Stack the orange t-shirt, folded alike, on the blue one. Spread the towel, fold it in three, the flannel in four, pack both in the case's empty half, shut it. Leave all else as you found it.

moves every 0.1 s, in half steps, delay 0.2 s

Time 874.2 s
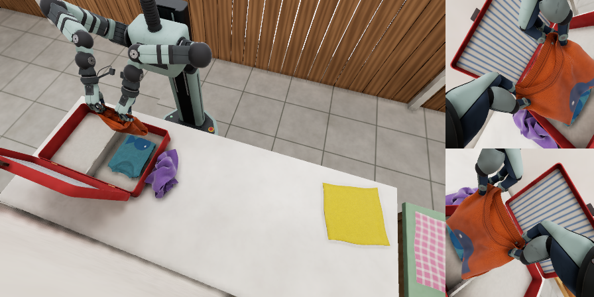C561 R376703414500600500499500400001t512527605i518540605m505542606r489539603e337639493 L407703403500600500560500580000t514469605i518456606m507457605r489462602e486647430

hold
R503512499 L503512499
R506526496 L506526496
R507538492 L510538491
R508544488 L510544489
R510548489 L510548489
R510548489 L510548491
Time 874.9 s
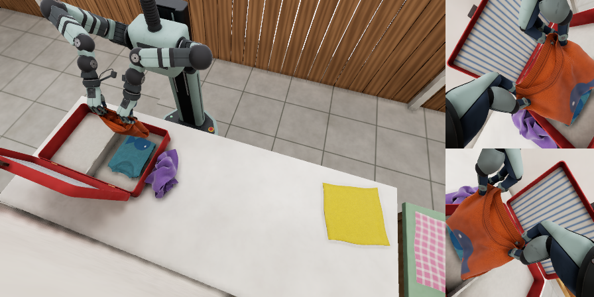C561 R377708413500600500499500400001t512527605i518540605m505542606r489539603e337642489 L408708402500600500560500580000t514469605i518456606m507457605r489462602e487650428

R508544490 L510544491
R508538490 L507538492
R506532494 L506532494
R504522495 L506522496
R503512499 L504512499
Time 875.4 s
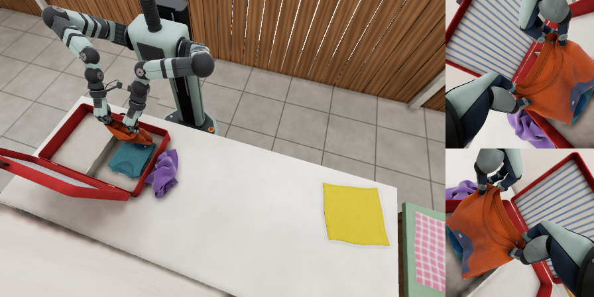C561 R379719409500600500499500400001t512527605i518540605m505542606r489539603e339646483 L410719399500600500560500580000t514469605i518456606m507457605r489462602e489655425

hold
hold
hold
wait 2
R497500501
hold
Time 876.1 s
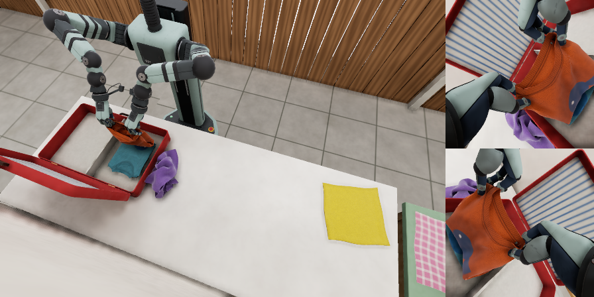C561 R380722409500600500499500400001t512527605i518540605m505542606r489539603e339646482 L410722398500600500560500580000t514469605i518456606m507457605r489462602e489656425

hold
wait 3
R499512496502500501500 L499512496501500498500
R497524489504500499500 L498526487503500497500
R494536479506500500500 L493536477506500496500
R493540470506500500500 L491538470506500496500e480526483
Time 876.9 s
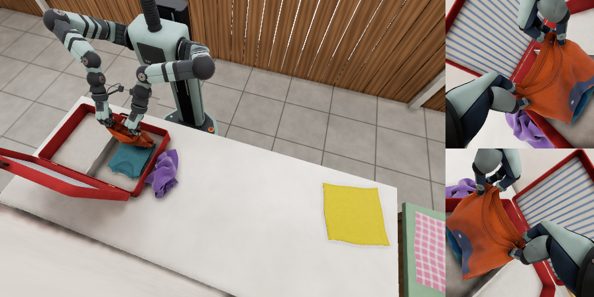C561 R379723408500600501499501400001t512527605i518540605m505542606r489539603e340648480 L410723398501600501560499580000t514469605i518456606m507457605r489462602e488657424

R491538465508500501500 L489536465506500496500
R487534462509500499500 L487534462506500496500
R486532461506500500500 L486532461506500496500
R485534463506500500500 L486532461505500497500
R486536466506500500500 L485536463505500497500
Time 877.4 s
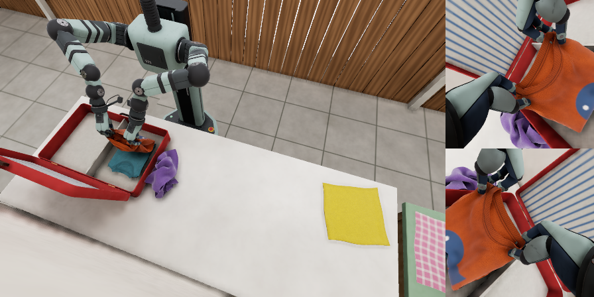C561 R377732399500600508499508400001t512527605i518540605m505542606r489539603e343654472 L408732389505600506560492580000t514469605i518456606m507457605r489462602e482662420

R490538467506500500500 L488540466506500496500
R489542469506500500500 L489542471506500496500
R491546472506500500500e516544472 L490544473506500496500
R491548476506500500500 L489546475
R492548478504500499500 L491548478503500497500
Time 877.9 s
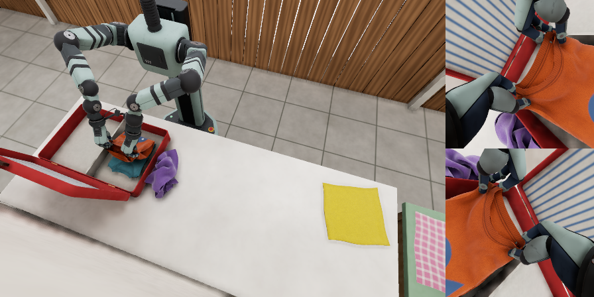C561 R373742390500599514499514401001t512527605i518540605m505542606r489539603e348663465 L404742380509599512559485579000t514469605i518456606m507457605r489462602e473668418

R491548482 L494548481
R494548487 L494548485
R495548490 L496546488
R497542491 L496542492
R498534493 L497534495
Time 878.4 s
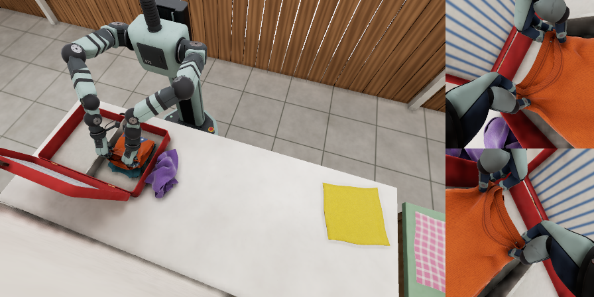C561 R371754385500599517499517401001t512527605i518540605m505542606r489539603e351673460 L402754374511598514559482579000t514469605i518456606m507457605r489462602e467676416

R499526497 L499526497
R499514502 L500514500
R499506502
L501504503
hold
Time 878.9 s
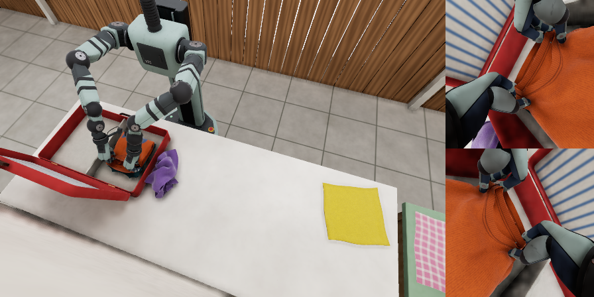C561 R371760383500599517499517401001t512527605i518540605m505542606r489539603e351677459 L402760373511598514559482579000t514469605i518456606m507457605r489462602e466679416

Rt504530487
R500502500t502522492i499491496m498497497r499505500 L500502500t501480491i498511495m497503497r500494501
R501502498t501505498i500509501m499509499r499512501 L498502499t500499498i499495499m498493500r499488501
R499502496t500492500i500518501m498518501r499519501 L497502497t499512500i500485500m498485500r500480500
R499500496t500489500i499519501m500517500r500518500 L495500496t500515500i501482500m499485500r499481501
R499500496t500487500i499517499m500513500r501511499 L495500496t500516501i501485499m499486500r501488499
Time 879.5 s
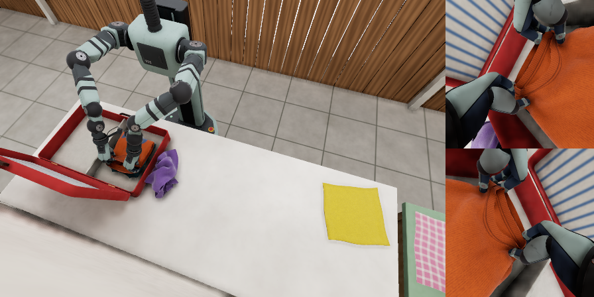C561 R371760383500599517499517401008t513528604i518547606m504550605r488549603e352677458 L401761372511598514559482579006t513470604i517451606m504451605r489451603e465679416

R501498496t500490500i499507499m500506499r501506499 L497500497t500509500i501490498m499494500
R501500496t500495500i500503499m500502500 L497500497t500502500i500497499r501498499
R501500496t500500501 L497500497t500499500i500501500r500499500
R499502496t500503500i500499500m500499500 L496500499i500503501
R499502496t500508499i500498500r500498500 L496500499t500492499i500501500m500501500r500503500
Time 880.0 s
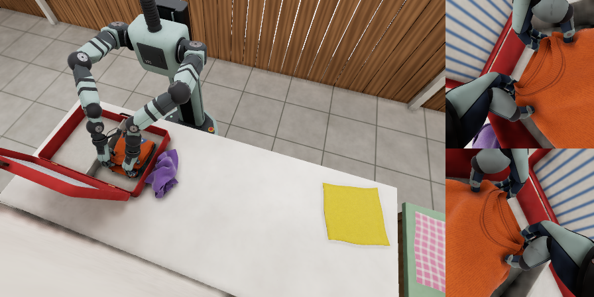C561 R371760381500599517499517401034t513515604i518561605m504562605r489561602e353678458 L400760371511598514559482579033t513483604i518437605m503439605r490439602e463680416

R499502496t501515497i500493499m500497499r500496500 L497500497t501483496i500505499m500504499
Rt501518496i500491499m500496499r500496500 L497500497t502478494i499509498m500506498r500503500
R501500498t501512497i500494499r500496500 Lt501485496i499507499m500505499r500502500
Rt500504500m500497500r500496500 Lt500496500i500502500r500503500
Rt500498501r500496500 Lt499504502r500504500
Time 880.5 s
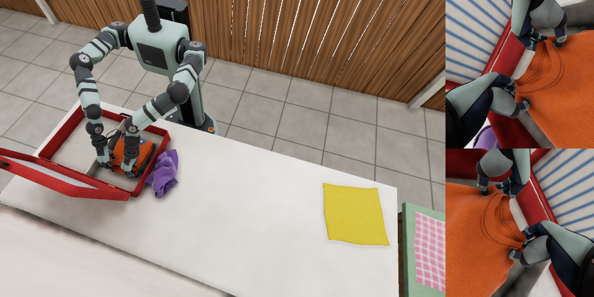C561 R371760380500599517499517401011t513532602i518553604m504558604r489557602e355678457 L399760370511598514559482579008t514465600i517445604m503444604r489442602e462680416

Rt500496502i500501501 Lt499506503i500498501m500501501r500504500
Rt500496502r500497500 Lt500505502r500503500
Ri500501501 Lt500504502r500502500
Rt500497501m500499501r500498500 Lt500503501m500501500r500502500
Rr500498500
R499496504 L502496501497500501500
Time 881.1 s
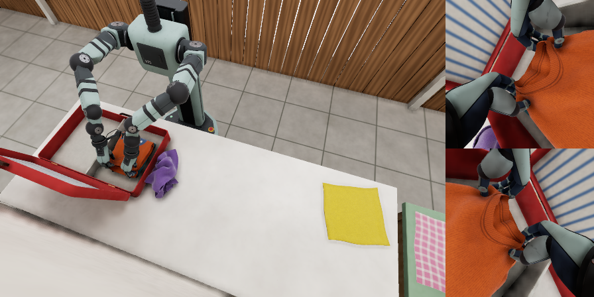C561 R371760379500599517499517401015t513527604i518554605m504556605r489551602e355679457 L399760370511598514559482579014t513471604i517443605m503446605r489448602e462680416

R499474504496500501500m500499500 L502474501494500504500t500502500r500501500e518494498
R499450504489500501500r500499500 L503450503492500506500i500499500
R496428507485502499500 L507430504489500507500
R494422517485502499500 L512422508489500509500t500506501i500500501m500497501r500494500
R492422531487502500500t499494500i500504500m500503500r500508500 L518422515491500508500t500509501i500497501m500493501r500492500
R493426546489502501500t499492500i500506500m500506500r500507500e455444546 L526428523492498506500r500491500
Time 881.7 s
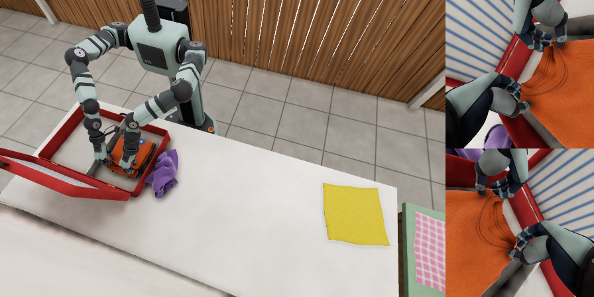C561 R370749380500600510498510400016t513526604i518554605m504555605r489549602e349668462 L400749369506600508560490580017t513473604i517442605m503446605r490449602e470673416

R491432564492504499500r500508500e450446555 L533432534492498504500m500496500
R490438579494506500500r500506500e450448561 L537438542494498504500
R492448588496506501500r500505500 L539448547497496503500
R492458588497506501500 L542458546497496503500
R494472574 L535472539
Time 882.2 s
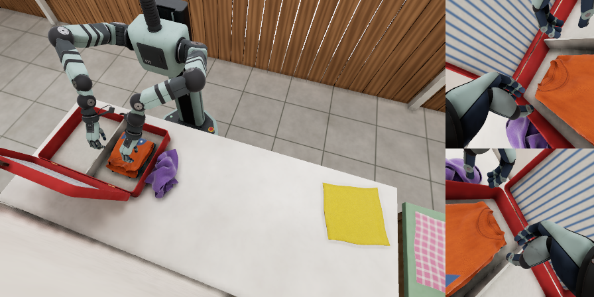C561 R368731395500600501495501400029t512519604i518560605m504561605r489559602e337654477 L408731377501600501559499581030t513482605i517439606m503440605r489439602e484663420

R497484554500502500500 L524484529
R497494528500502500500 L514494515
hold
R499502502
hold
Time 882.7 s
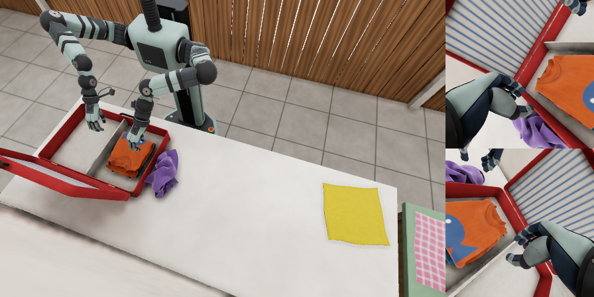C561 R367725409500600499492499400029t512518604i518560605m504561605r489561602e332650485 L414725384500600500558501582030t513482605i517439606m503440605r489439602e491660423

R501500503
hold
L499500504
hold
hold
L501500503
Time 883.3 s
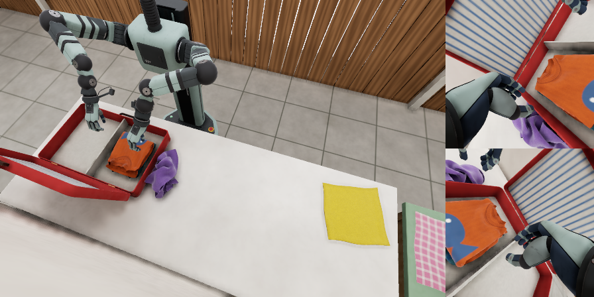C561 R367725408500600500492500400029t512518604i518560605m504561605r489561602e332649485 L414725384500600500558500582030t513482605i517439606m503440605r489439602e491660423

B500503500
B500509500
L502502501500498500500 B499519501
B498529502
L508502501 B498538502
B498546502
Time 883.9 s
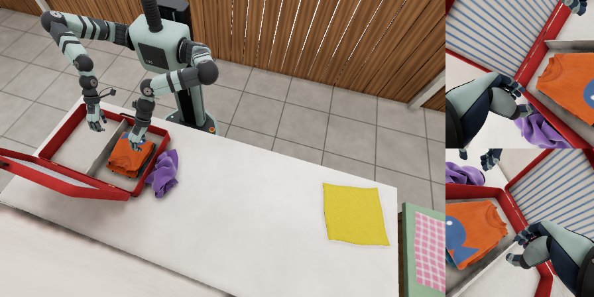C561 R371725407500600500492500400029t512518604i518560605m504561605r489561602e339649483 L418725383500600500557500582030t513482605i517439606m503440605r489439602e498660421

B498553502
B497558503
B497562503
B497567503
B497569503
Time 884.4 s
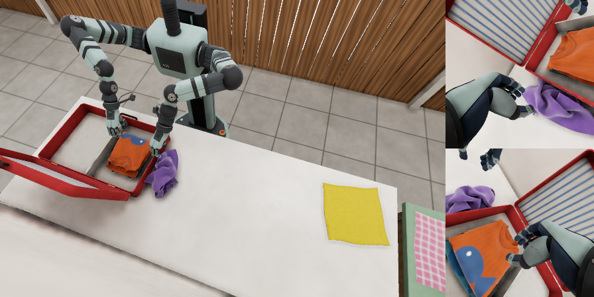C561 R397725398500600500493500400029t512518604i518560605m504561605r489561602e366650473 L445725374500600500556500583030t513482605i517439606m503440605r489439602e525660413

B496568503
B496566503
B497564503
B498561503
B498556503
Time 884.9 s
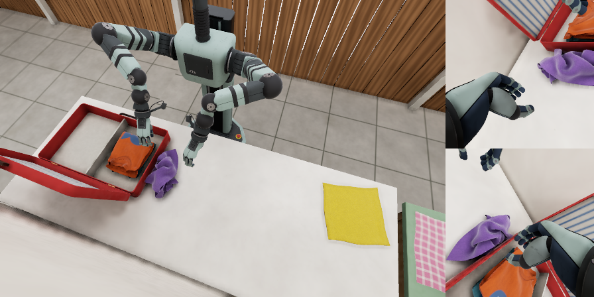C561 R432725386500600500494500400029t512518604i518560605m504561605r489561602e399650461 L481725363500600500555500583030t513482605i517439606m503440605r489439602e559660403

B498548502
B498540502
B498532501
B498523501
B499513501
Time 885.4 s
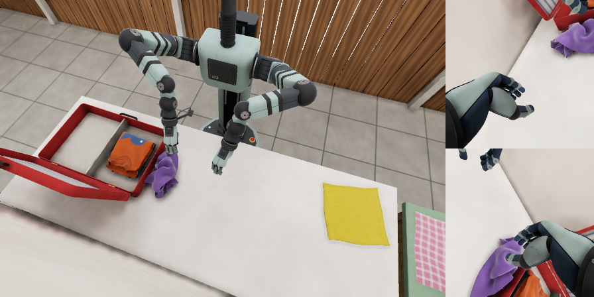C561 R458725378500600500495500400029t512518604i518560605m504561605r489561602e423649453 L507725355500600500554500584030t513482605i517439606m503440605r489439602e583660396

hold
hold
hold
hold
hold
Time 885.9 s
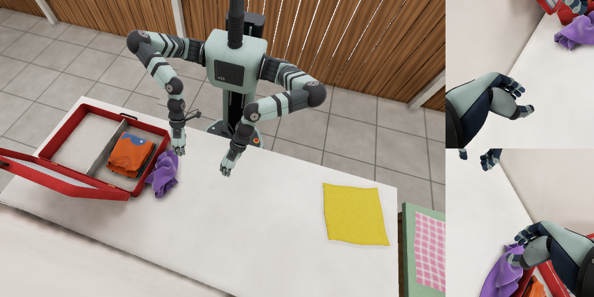C561 R462725377500600500495500400029t512518604i518560605m504561605r489561602e426649452 L511725354500600500554500584030t513482605i517439606m503440605r489439602e586660395

hold
hold
hold
R480500510t501502500i500498500m500498500r500498500 L480504521500502500500t500498500i500502500m500501500r500502500
R459498520t501507499i500497499 L459508539500504500500t500492499i500506499m500502500r500503500
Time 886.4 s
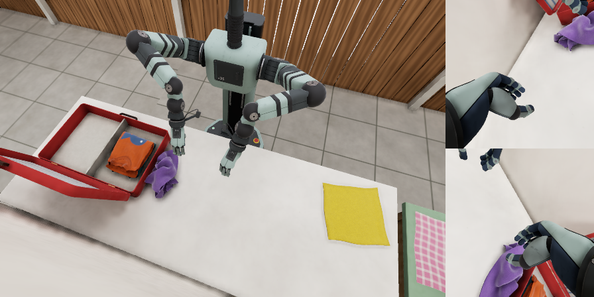C561 R463725377500600500495500400029t512518604i518560605m504561605r489561602e426649452 L511725354500600500554500584030t513482605i517439606m503440605r489439602e587660395

R435498531t500501500i500499500m500499500 L437514557500506500500t500498500i500503500r500501500
R423498535500502500500t500505500i500498500m500498500 L425518566500506500500t500493499i500505499m500502499r500501500
R416498535t501512497i500493499m500496499 L418522569500506500500t500502500i500499500m500501500
R416498535500504500500t500500501i500500501m500499500 L416524567500506500500e413500496
R418498536t500495501m500501500 L416526561e411506500
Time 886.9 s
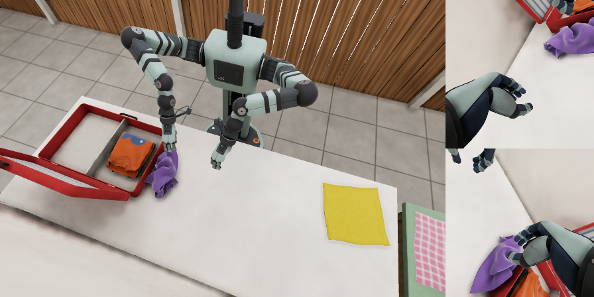C561 R449724383500600500494500400023t513523604i518558605m504559605r489559602e415651464 L498728366500600500558500582021t513477604i517444605m503442605r489441602e572657394

R418500538500504500500i500504501 L416528556500502500500e408510505
R416500537500504500500i500502500 L415530552
R413500538500504500500 L412532549
R411500540500506500500 L408536547
R411502540499508502500e470538559 L408538547
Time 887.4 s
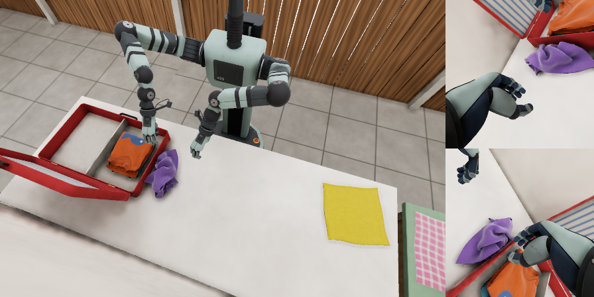C561 R427724392500600500491500400025t513521605i518558606m504559605r489559602e405658481 L475735380500600500560499580024t512479604i517443605m503442605r489442602e548660396

R415502539499508502500 L411544544
R418502538500506500500 L415550539
R428500533500504500500 L426558532
R440500528 L440566526e440558528
R457500521 L458574518
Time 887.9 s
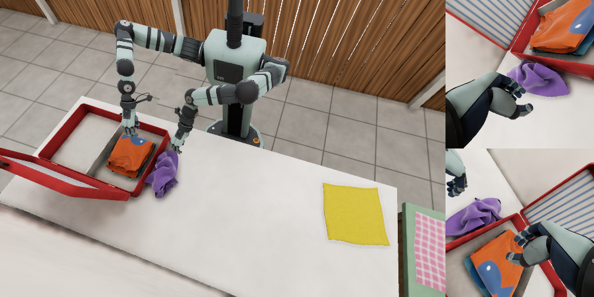C561 R404724402501600500485500401026t513520605i518559605m504559605r489559602e399667495 L451746391501600500560499580024t512479604i517443605m503442605r489442602e523669406

R472500514 L475578513
R487498508 L487566508e484554505
R494500504 L497550503e497548495
L502526501e502528494
hold
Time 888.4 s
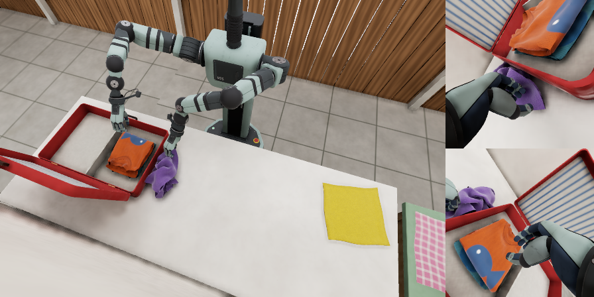C561 R395724406501600500485500401026t513520605i518559605m504559605r489559602e398669498 L443764395501600500560499580024t512479604i517443605m503442605r489442602e516684409

hold
L502500501
hold
hold
R504500501
R506500502 L504502499
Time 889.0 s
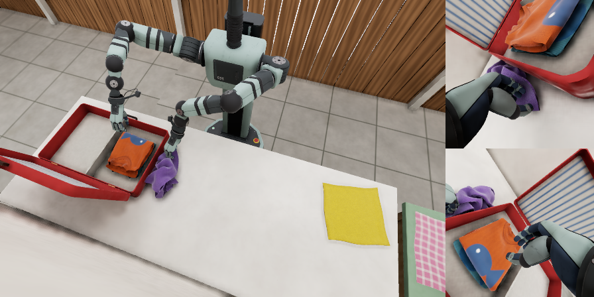C561 R394724406500600500485500401026t513520605i518559605m504559605r489559602e398669498 L443766395500600500560500580024t512479604i517443605m503442605r489442602e516685408

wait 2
L502500501
hold
L502502501
L501508503
L501512503
